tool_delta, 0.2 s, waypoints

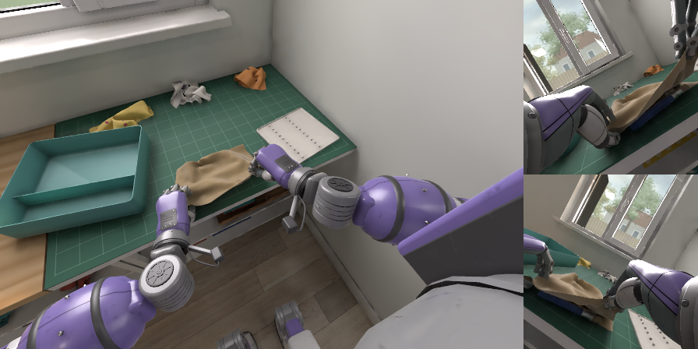R -18 412 288, -43 82 38, -47 -56 68, 0, tips 15 43 126, 21 51 126, 5 50 127, -12 47 122. L -189 472 229, -8 82 57, 31 56 -76, 22, tips 15 -28 125, 21 -66 125, 4 -65 125, -13 -64 122. Base. Head -23 56. Camera 498, 0 83 55, 100 0 0

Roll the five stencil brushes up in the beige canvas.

R500500500t504538481i497477489m500486492r500500500 L500503500498500500492t500495500i500504500m500504500r500505500 B500500500
